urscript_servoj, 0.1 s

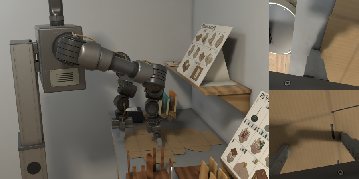R joints 70 2 -114 72 -59 -20 -8, 509 -54 16, 15 -3 -99, -19 -98 0, 109. L joints 68 9 -119 100 -61 -26 78, 354 85 12, -1 -1 -100, 98 -20 -1, 0. Torso joints 851. Base. Camera -112 -1597 711, 30 93 -23, 95 -31 -3
servoj([1.2215, 0.0310, -1.9930, 1.2491, -1.0333, -0.3518, -0.1400]) # right
rq_move(2) # right
servoj([1.1922, 0.1547, -2.0776, 1.7470, -1.0564, -0.4507, 1.3598]) # left
rq_move(255) # left
set_torso([0.851])
set_base([0.000, 0.000, 0.0000])

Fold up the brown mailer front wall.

servoj([1.2031, 0.0240, -2.0037, 1.2153, -1.0167, -0.3393, -0.1625]) # right
rq_move(0) # right
servoj([1.2001, 0.1761, -2.0679, 1.7535, -1.0329, -0.4496, 1.3309]) # left
set_torso([0.850])
set_base([0.000, 0.000, -0.0002])
